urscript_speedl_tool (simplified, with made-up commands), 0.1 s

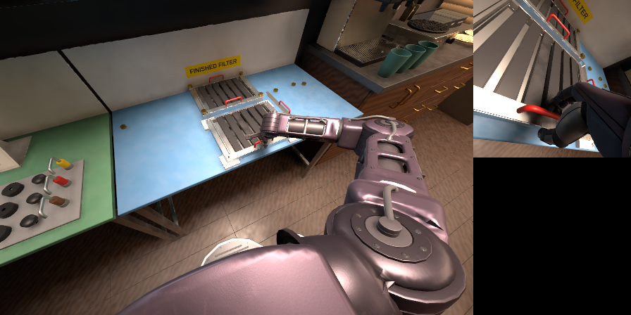R 122 532 439, 16 98 -8, -3 9 100, 26, tips 13 20 104, 19 60 105, 5 58 105, -8 34 53, -18 33 49. Base. Head -20 56. Camera 575, 0 83 56, 100 0 0

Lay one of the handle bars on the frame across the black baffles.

speedl(in_tool([-0.003, 0.004, -0.036, 0.00, 0.00, 0.00]), a=5)
rq_move(171)
set_thumb([0.000, 0.000, 0.000])
set_index([0.000, 0.000, 0.000])
set_middle([0.000, 0.000, 0.000])
set_ring([0.000, 0.000, 0.000])
set_little([0.000, 0.000, 0.000])
set_base([0.000, 0.000, 0.00])
set_head([0.00, 0.00])
